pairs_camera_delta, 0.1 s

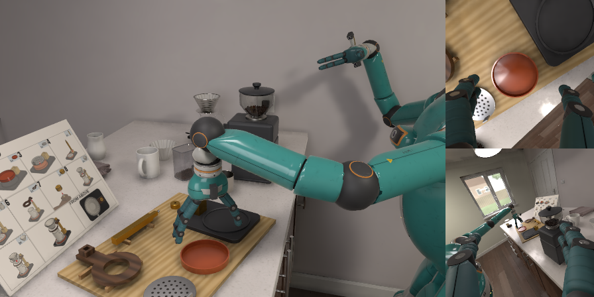R 409 -309 1344, -69 33 -65, -67 5 74, 126, tips 0 -75 146, 12 74 147, -12 74 147. L -33 182 886, -1 90 44, 93 -15 33, 126, tips 0 75 145, 12 -74 147, -12 -74 147. Base. Camera 579, -1 -94 -35

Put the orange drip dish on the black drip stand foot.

R: position x=+1 y=+0 z=+0 rotation rx=+0.0 ry=-0.1 rz=+0.1 | L: position x=-5 y=+8 z=+2 rotation rx=-1.2 ry=+0.2 rz=+0.5
